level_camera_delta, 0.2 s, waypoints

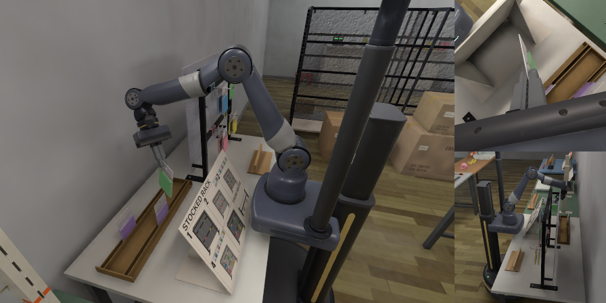R -213 435 612, 33 83 -44, -72 -7 -69, 1. Base. Camera 749, 1 53 85, 100 -1 0

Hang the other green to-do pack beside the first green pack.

R545470548508474504499
